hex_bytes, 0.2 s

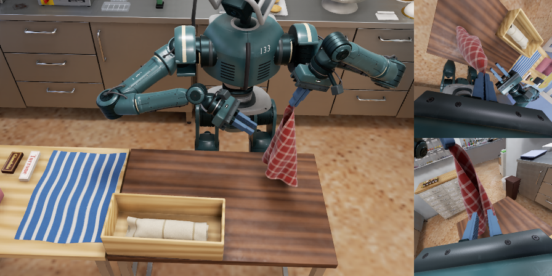R 150 878 896, 85 40 -35, -39 1 -92, 20. L 268 755 885, -38 93 1, -90 -36 -23, 1. Base. Camera 1171, 1 72 70, 100 -1 0

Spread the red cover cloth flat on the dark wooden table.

9A47DD86B72283E867D06800800800800800800FEC800800800
